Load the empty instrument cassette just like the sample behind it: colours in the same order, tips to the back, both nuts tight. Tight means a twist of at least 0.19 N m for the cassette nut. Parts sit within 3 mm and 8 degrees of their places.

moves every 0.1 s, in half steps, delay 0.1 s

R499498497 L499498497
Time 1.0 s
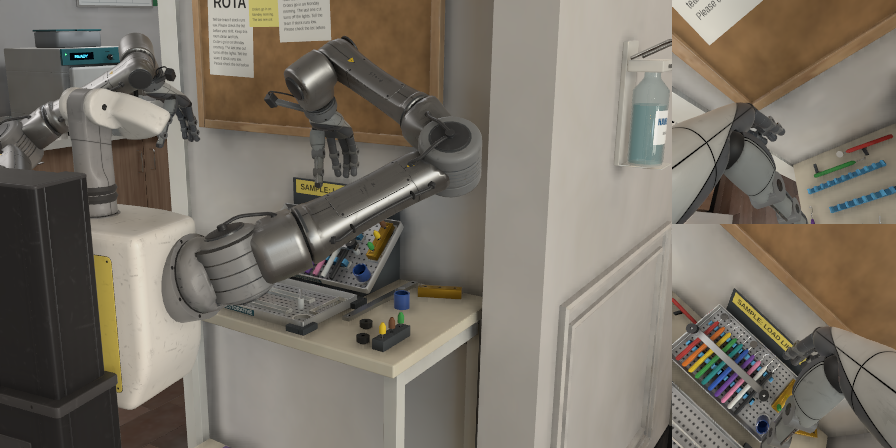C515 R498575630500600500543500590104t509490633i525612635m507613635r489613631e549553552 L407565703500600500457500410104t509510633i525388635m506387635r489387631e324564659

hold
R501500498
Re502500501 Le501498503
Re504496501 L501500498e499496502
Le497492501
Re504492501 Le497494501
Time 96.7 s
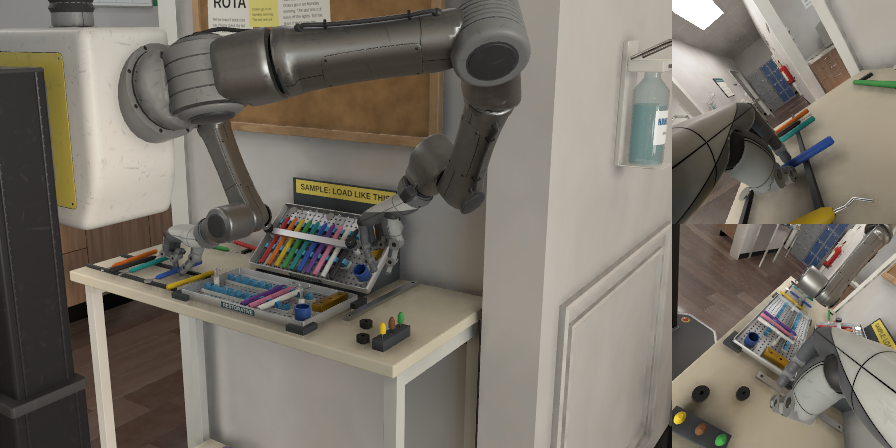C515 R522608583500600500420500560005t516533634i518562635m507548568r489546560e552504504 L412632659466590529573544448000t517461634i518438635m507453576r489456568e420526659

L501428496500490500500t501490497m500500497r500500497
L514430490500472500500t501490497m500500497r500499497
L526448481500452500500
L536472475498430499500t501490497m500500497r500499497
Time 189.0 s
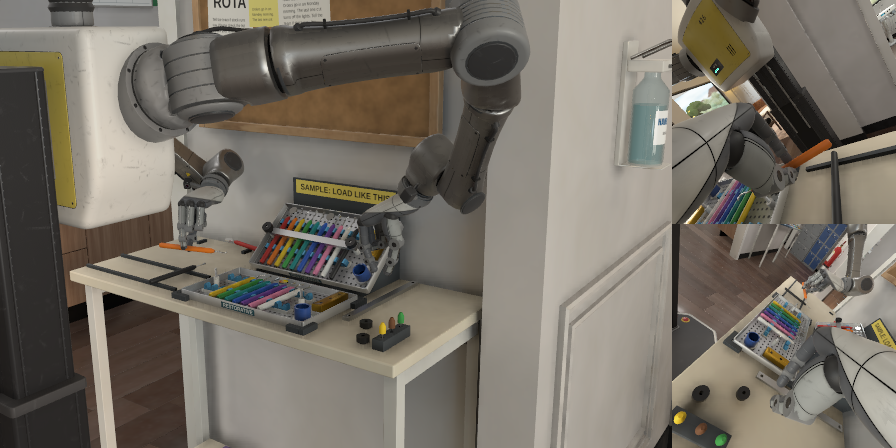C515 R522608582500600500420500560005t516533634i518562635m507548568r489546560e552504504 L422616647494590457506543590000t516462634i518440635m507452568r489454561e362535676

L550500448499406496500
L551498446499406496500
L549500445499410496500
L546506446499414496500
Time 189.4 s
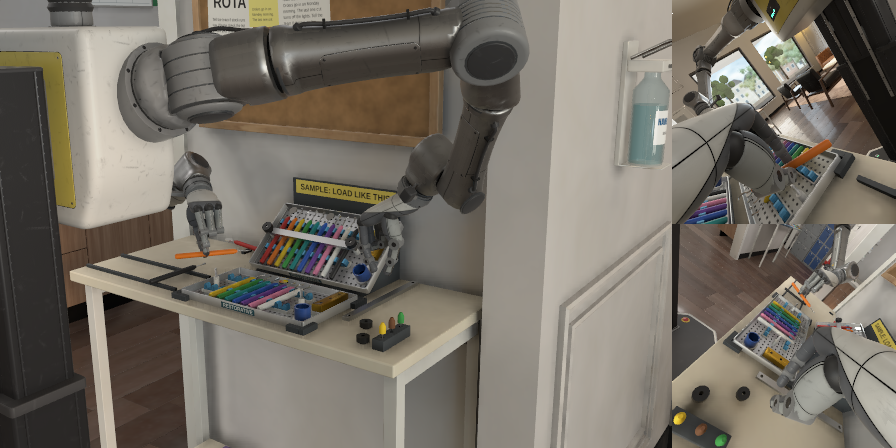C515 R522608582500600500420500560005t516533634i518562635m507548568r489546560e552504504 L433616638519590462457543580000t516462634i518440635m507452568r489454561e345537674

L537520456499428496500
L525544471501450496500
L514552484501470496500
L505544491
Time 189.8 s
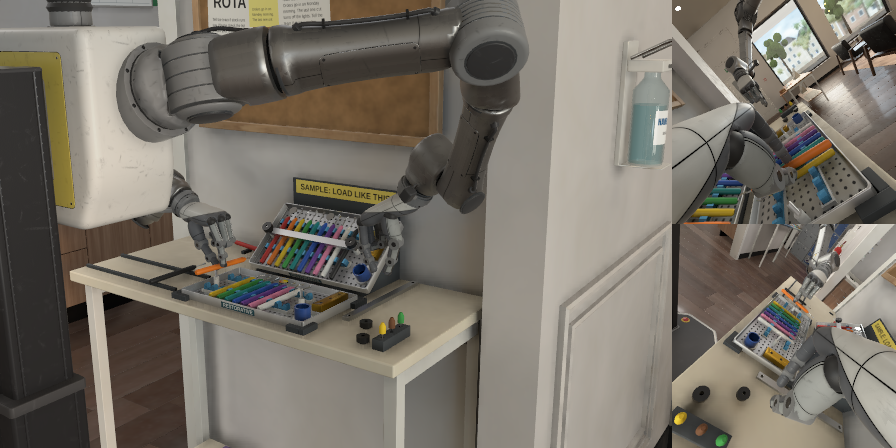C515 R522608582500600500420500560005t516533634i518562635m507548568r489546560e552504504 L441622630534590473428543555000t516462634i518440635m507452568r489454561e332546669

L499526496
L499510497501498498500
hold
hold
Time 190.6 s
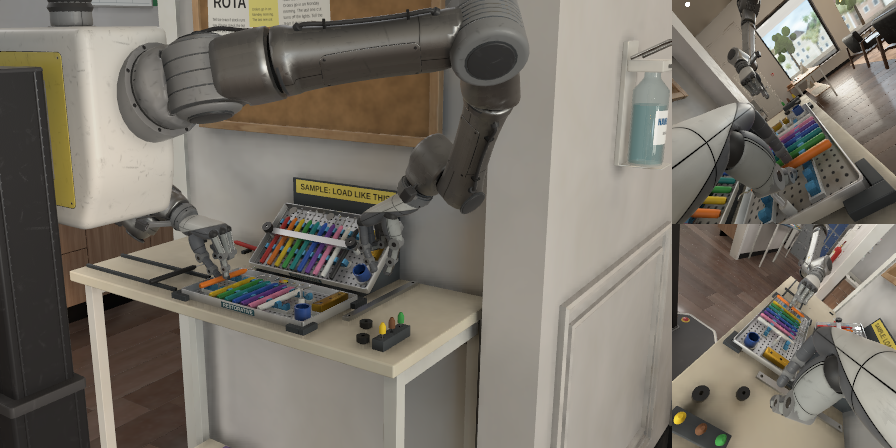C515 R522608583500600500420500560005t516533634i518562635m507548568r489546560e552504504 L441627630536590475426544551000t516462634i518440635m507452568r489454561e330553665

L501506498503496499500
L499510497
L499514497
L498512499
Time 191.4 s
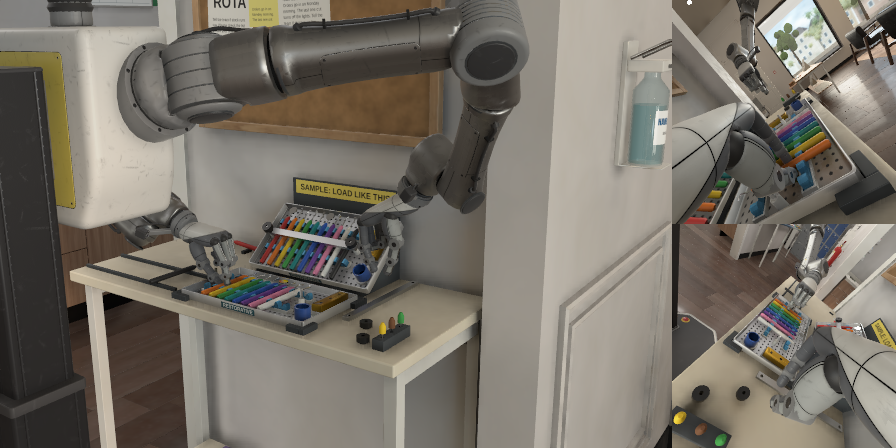C515 R522608582500600500420500560005t516533634i518562635m507548568r489546560e552504504 L442631630537590477425544550000t517462633i518440635m507452568r489454561e330557664

Lt499505500i500501500
Li500501500
Li500501500
L498500499t499503500i500501500
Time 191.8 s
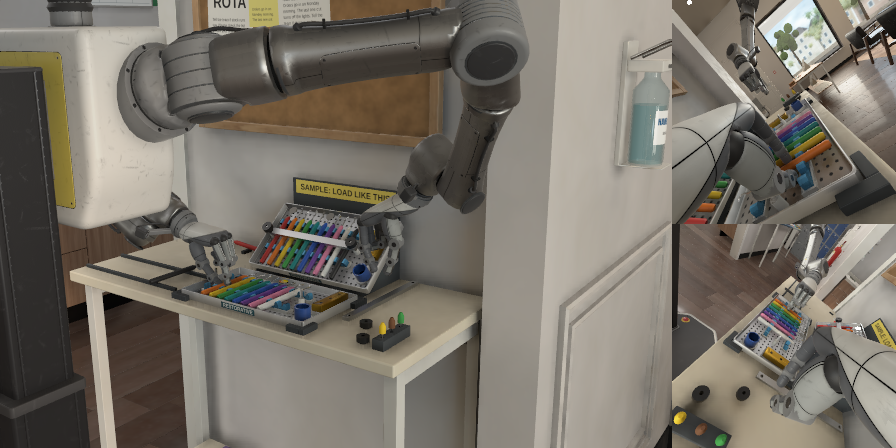C515 R522608582500600500420500560005t516533634i518562635m507548568r489546560e552504504 L442631630537590477425544550005t516466633i518439636m507452568r489454561e330557664

Lt500501500
Lt500499500
Lt500498500
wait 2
R493498502i499506501m500499512r500497511 L498492499t500501500
R482498509502500501500 L498480499t500501500
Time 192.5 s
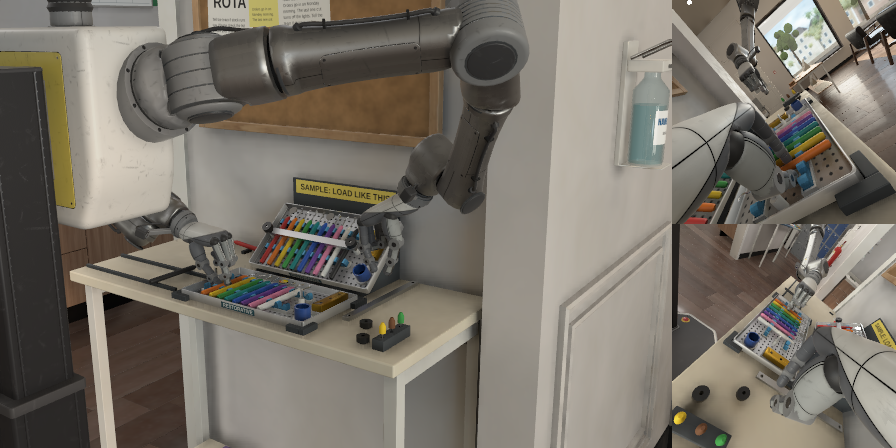C515 R522609582500600500420500560006t516533634i518562635m507548568r489546560e552504504 L442631630537590477425544550004t516465633i518439636m507452568r489454561e330557664

R458498523503500503500 L499452502
R432498538504500506500r500500503 L499422508500494500500t500501500
R409496553506500508500 L501396532500480500500t500501501
R396496561509500512500 L504388556501464498500t500502501
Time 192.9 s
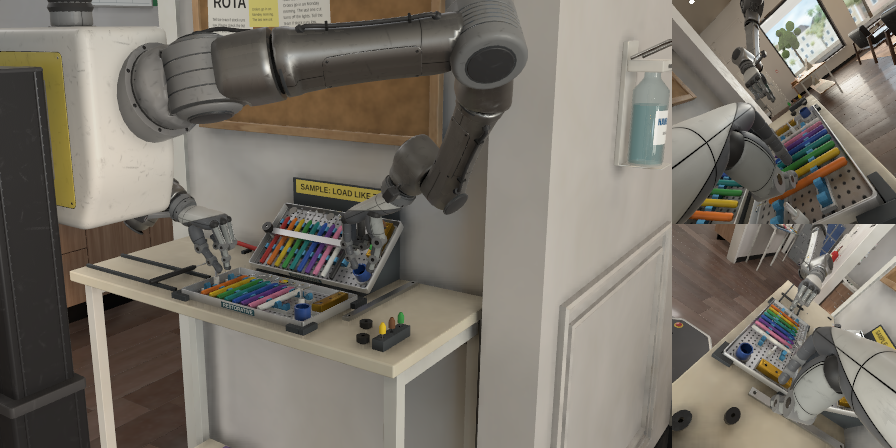C515 R509608590496600502420495560008t516533634i517568636m507547580r489543571e552507512 L442616633538590479422543545005t516467634i518440636m507452568r489454561e327546666

R388496565509500512500 L506402585503446497500
R386498564509500510500 L508428604505432498500
R388496567509500510500 L510458618505424498500
R388498565509500512500 L513482621507420498500
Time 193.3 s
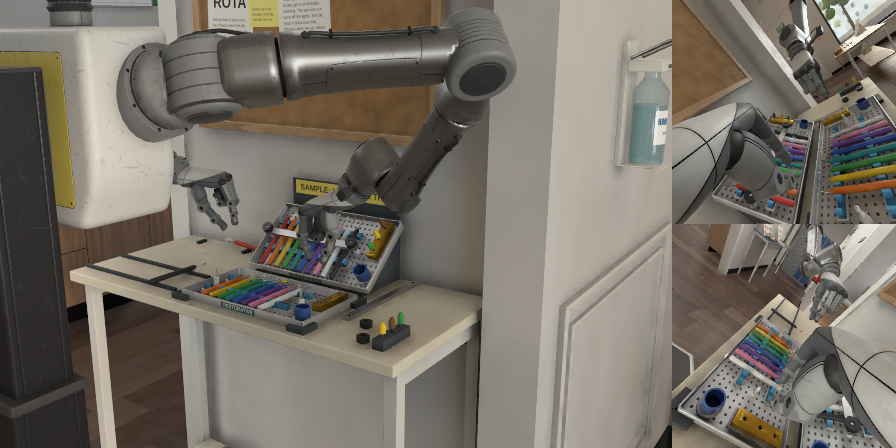C515 R489608603490599507420488559008t516533634i517568636m507547580r489543571e552511524 L444601651543590497411543515006t515468634i518440636m507452568r489454561e319540664

R390498565511500512500 L515496622506418500500
R390498565511500512500 L517500622506418500500e534554501
R390498565511500510500 L517500622508418501500e556554509
R388498565511500510500 L517500620508420503500e573552515
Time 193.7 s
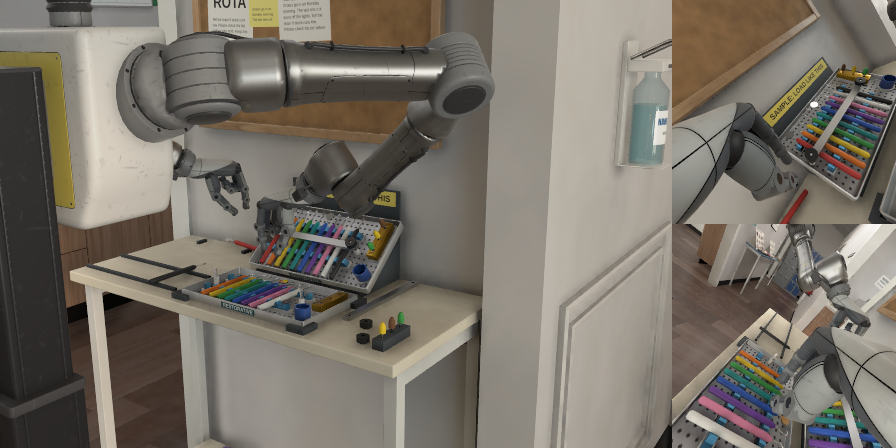C515 R466608617482598512421478558008t516533634i517568636m507547580r489543571e548520542 L447600677538590522417543466006t515468634i518440636m507452568r489454561e319549662

R388498565511500512500 L515502607507428505500e581548516
R389498563509500512500 L514504587507440505500e580542513
R388498565509502512500 L509512558506458502500e562536505
R388502565511502510500 L507518530504476501500
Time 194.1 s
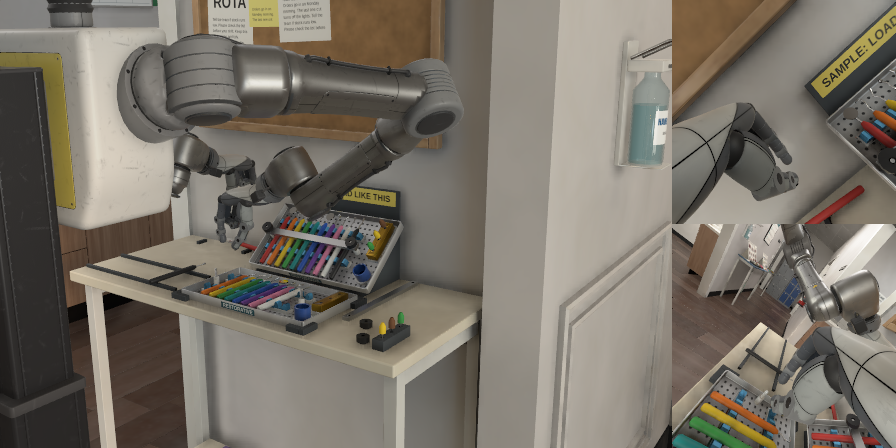C515 R443608631475595517423469556008t516533634i517568636m507547580r489543571e539530560 L449601699521590539440543433006t515468634i518440636m507452568r489454561e333557665

R388524565511500510500 L501514509
R392548562511500510500
R404568556509502510500
R420574546507502509500
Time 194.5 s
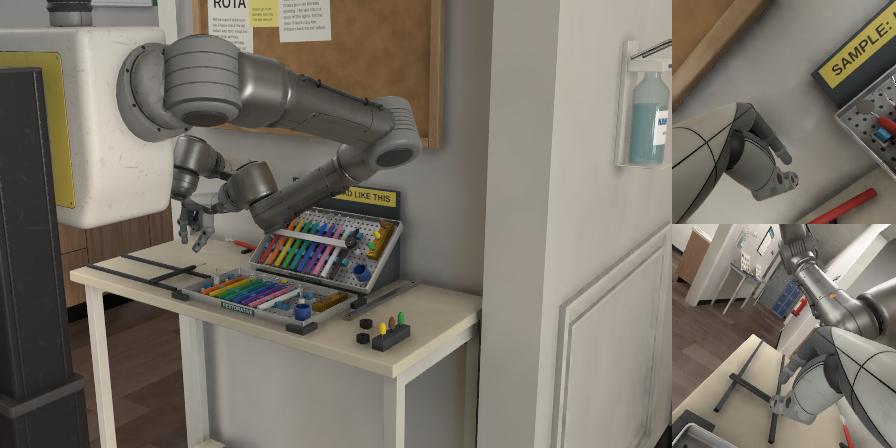C515 R420615645468592523426461554008t516533634i517568636m507547580r489543571e525546574 L449603702518589541444544430006t515468634i518440636m507452568r489454561e337560665

R449558531506502506500
R474536514
R492516504504500501500
hold
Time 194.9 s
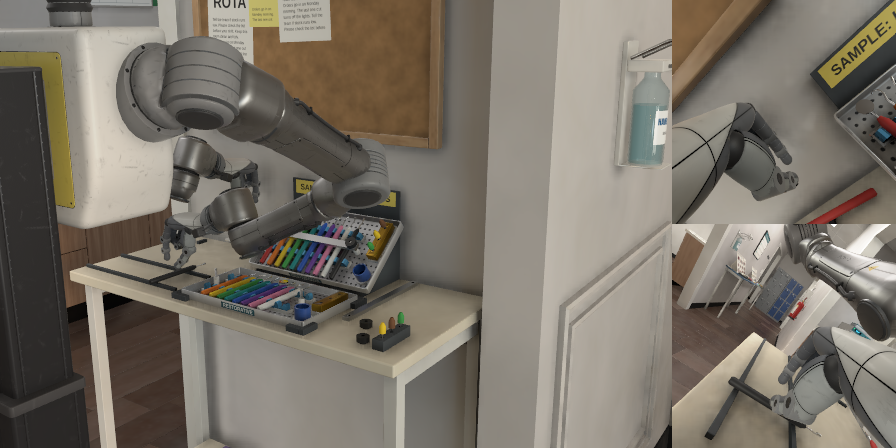C515 R410625651465590525427457554008t516533634i517568636m507547580r489543571e512564576 L450603702518589541444544430006t515468634i518440636m507452568r489454561e338561665

L501498498
hold
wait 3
R501498496 L502496494
hold
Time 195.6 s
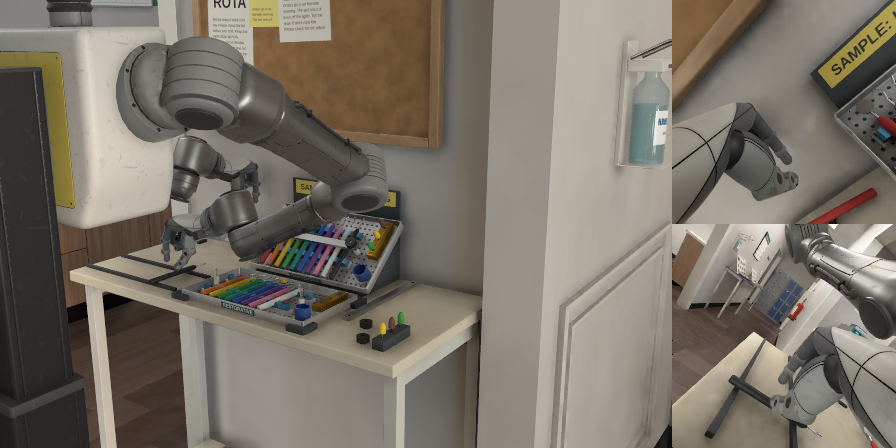C515 R410626651465590526427456553008t516533634i517568636m507547580r489543571e512565575 L450603702518589541444544430006t515468634i518440636m507452568r489454561e338561665

hold
hold
R501506498
R503514497
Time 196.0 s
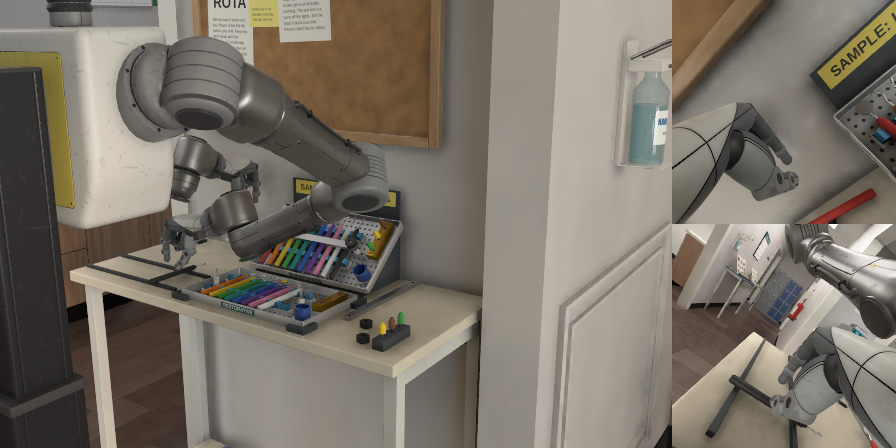C515 R411626651465590526427456553008t516533634i517568636m507547580r489543571e512565575 L450603702518589541444544430006t515468634i518440636m507452568r489454561e338561665

R501522496
R501524496500502500500
R499520497
R501512498
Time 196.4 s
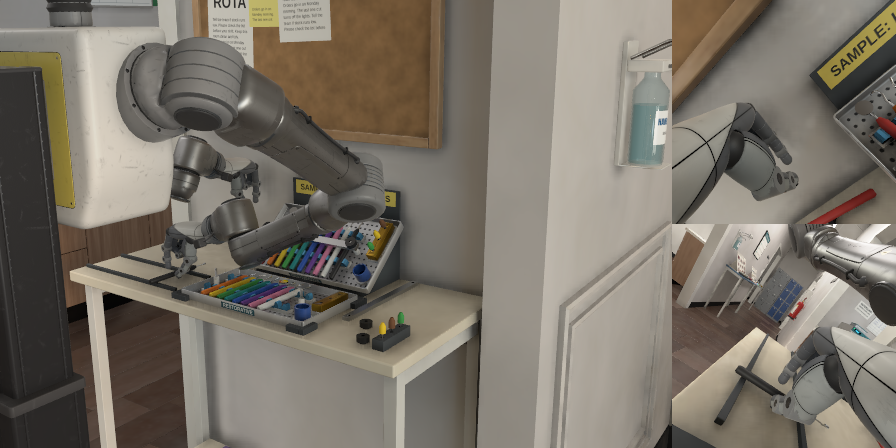C515 R411631651465590526428456554008t516533634i517568636m507547580r489543571e511569573 L450603702518589541444544430006t515468634i518440636m507452568r489454561e338561665

R501506498
hold
Rt500499501
hold
Rt500499501i500498500
Rt500503500i500495500
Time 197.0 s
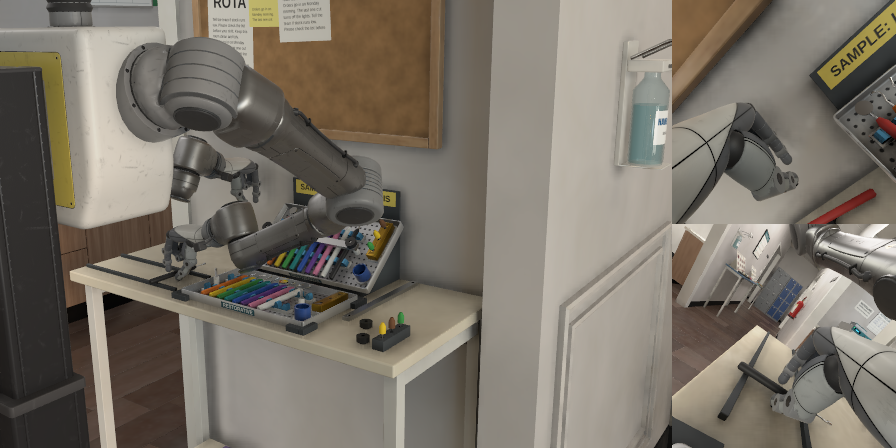C515 R411632651465590526428456554006t516535634i517568636m507547580r489543571e510571573 L450603702518589541444544430006t515468634i518440636m507452568r489454561e338561665

Rt501504500i500494500
Rt501504500i501494500
Rt500504500i500499499
Rt500502499i501496498
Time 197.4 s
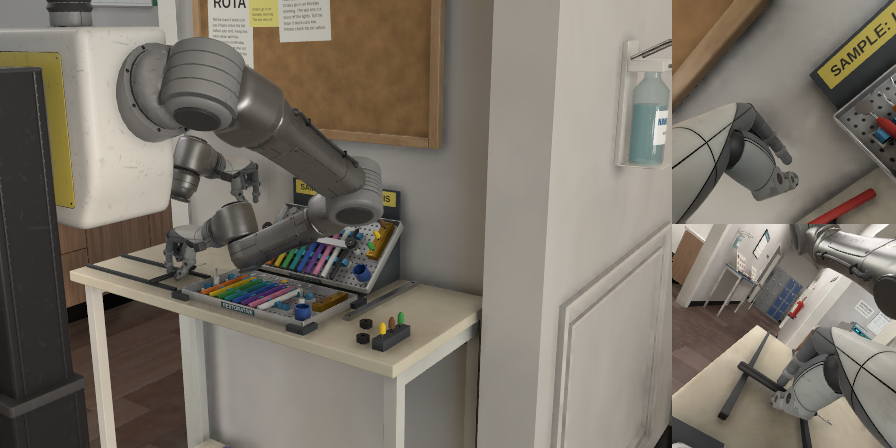C515 R411632651465590526428456554001t516538634i517563636m507547580r489543571e510571573 L450603702518589541444544430006t515468634i518440636m507452568r489454561e338561665

Rt500506498i501492497m500500498r500500498
Rt501510496i502487496m500500496r500500497
R499496496t501511497r500500497 L501494498
R499488496t501510497i502489497m500500497r500500497 L501472498
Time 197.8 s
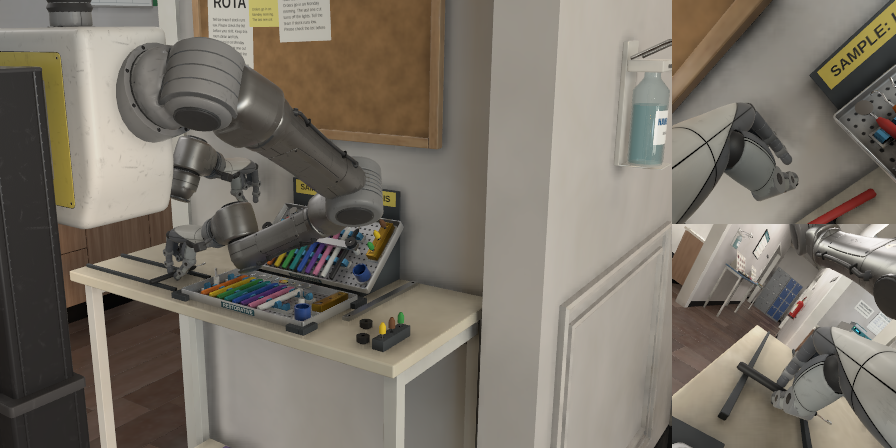C515 R411632651465590526428456554000t517539634i517561635m507548577r489543569e510571572 L450603702518589541444544430006t515468634i518440636m507452568r489454561e338561665

R501476498t501510497i502490497m500500497r500500497 L499446497
R501456498t501511497m500500497r500500497 L499432496
R501444496t501511496m500500497r500500497 L501434496e503464516
R510452491t501511496m500500497r500501497 L501458496
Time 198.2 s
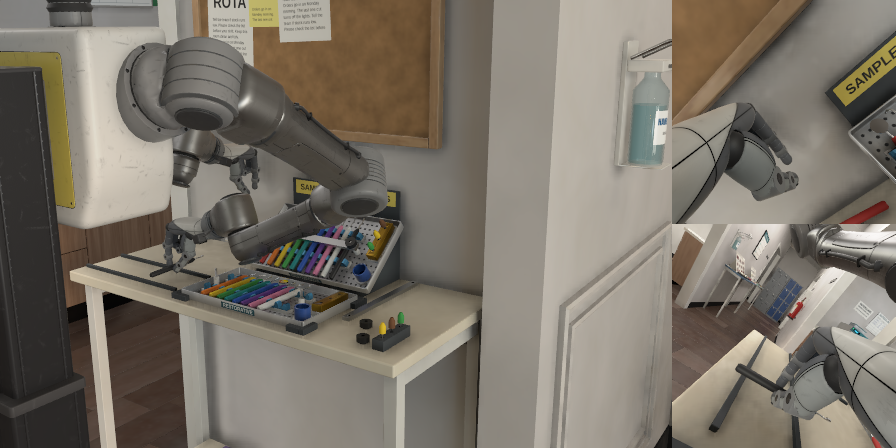C515 R411626651465590526428456554000t517538634i518561635m507548574r489543565e511567574 L450593701519589541444544430006t515468634i518440636m507452568r489454561e337557666

R524470481 L501482498
R549486464t501510497m500500497r500501497
R574494447
R591500432t501510497m500501497r500501498
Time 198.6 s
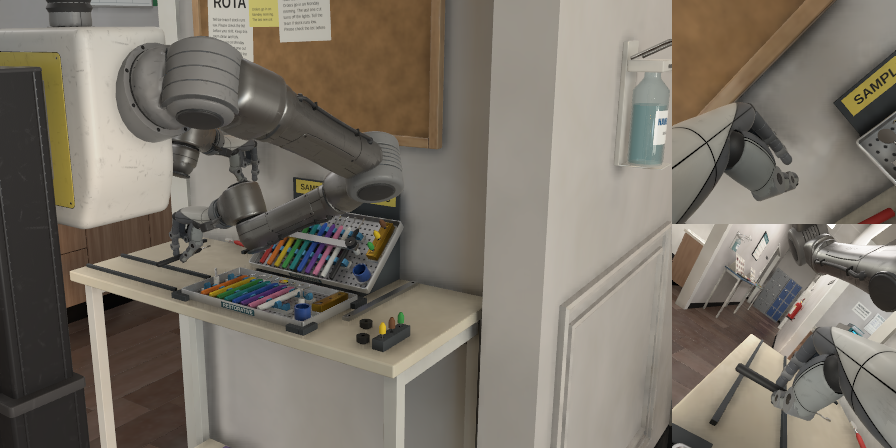C515 R418621646465590526428456554000t517539634i518561635m507548570r489545562e518560572 L450589702518589541444544430006t515468634i518440636m507452568r489454561e337553668

R600500425
R603500424
R603500424500500500500r500501500
R603500424
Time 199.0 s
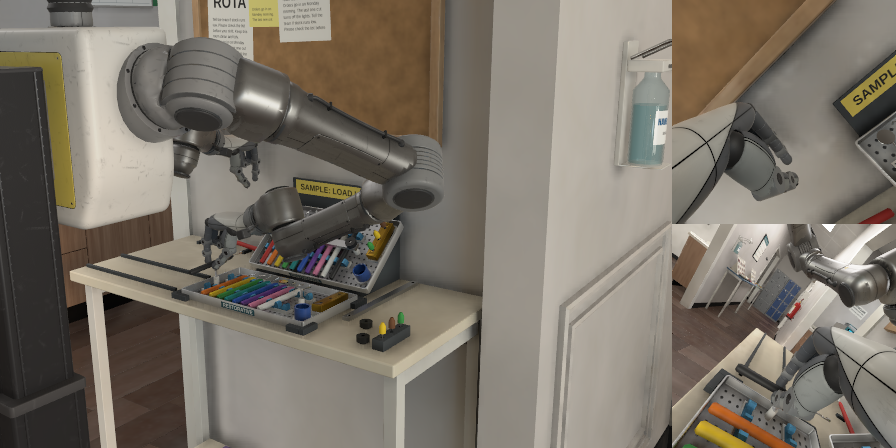C515 R438620631465590527428456554000t517538634i518561635m507549568r489545560e533559554 L450589701518589541444544430006t515468634i518440636m507452568r489454561e337553668

R606500423
R606502423e538494380
R605502424500502500500
R600502427
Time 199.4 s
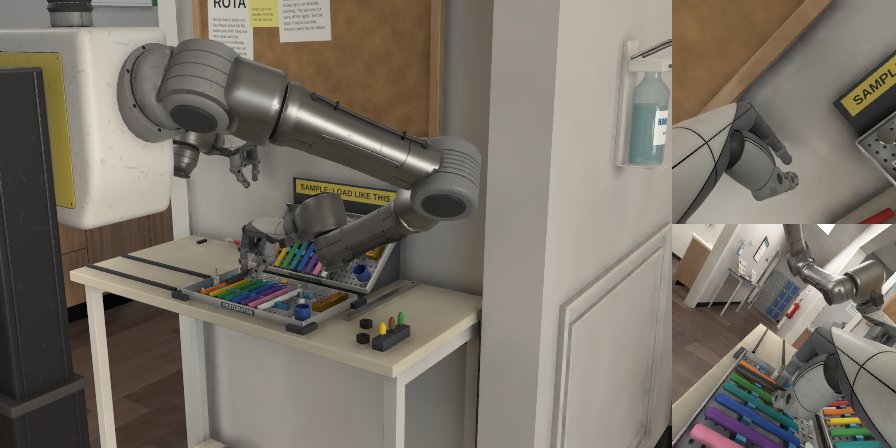C515 R460621616465590527428456554000t517538634i518561635m507549568r489546561e544557529 L450589702518589541444544430006t515468634i518440636m507452568r489454561e337553668

R591502432
R572512447
R546522465 L498498499
R523528483
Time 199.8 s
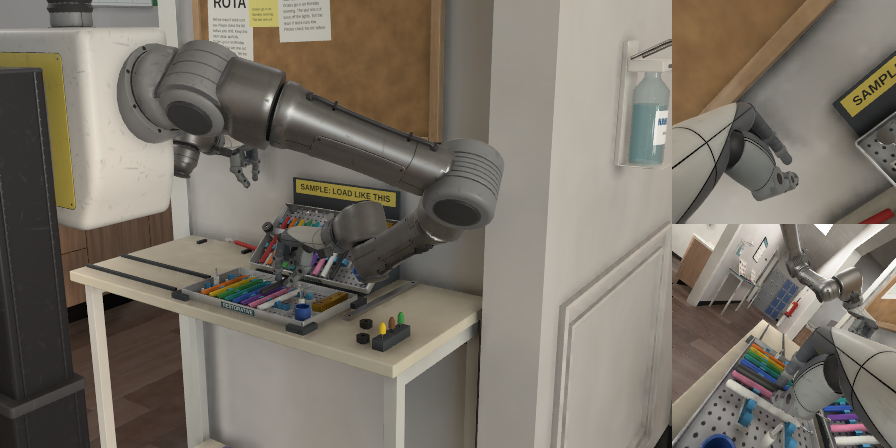C515 R477622604466590528429456555000t517538634i518561635m507549568r489546561e547555508 L450589701518589541444544430006t515468634i518440636m507452568r489454561e337553668

R506526494
R499518497
R498506499498500499500
hold
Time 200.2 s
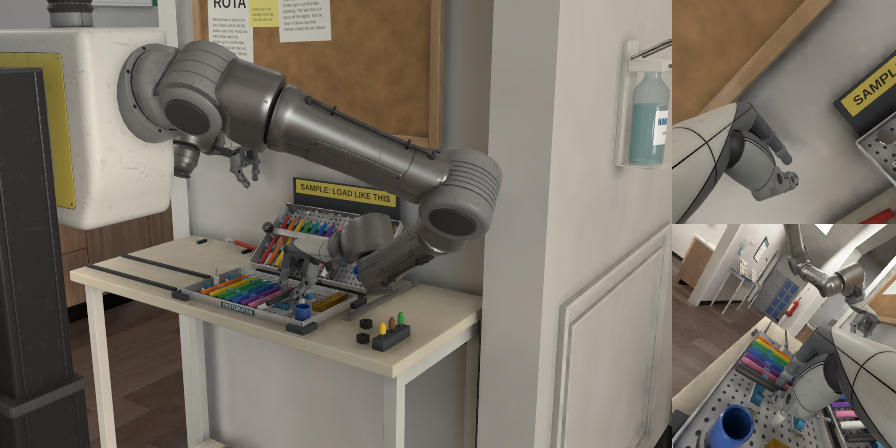C515 R479627602465590527429456555000t517538634i518561635m507549568r489546561e545558505 L450589702518589541444544430006t515468634i518440636m507452568r489454561e337553668

hold
R499498497
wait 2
L496498499
R498498499t503511497i501491497
L498498499
